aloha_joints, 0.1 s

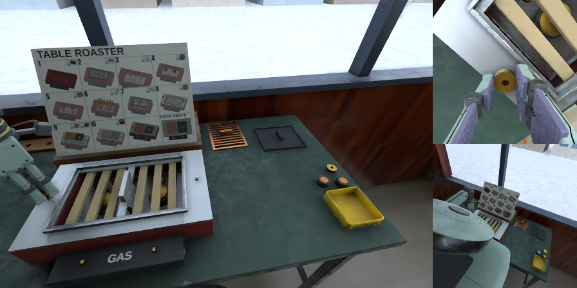R joints -98 108 74 100 -111 -102 -142, 563 332 119, 0 0 -100, -71 -70 0, 27. Torso joints 539. Base. Camera 239 -14 477, 75 -13 -65, -17 -99 0
[-1.710, 1.885, 1.288, 1.743, -1.939, -1.781, -2.470, 0.23, 0.539, 0.000, 0.000, 0.000]

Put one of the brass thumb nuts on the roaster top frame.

[-1.712, 1.880, 1.290, 1.745, -1.938, -1.778, -2.469, 0.13, 0.539, 0.000, 0.000, 0.000]
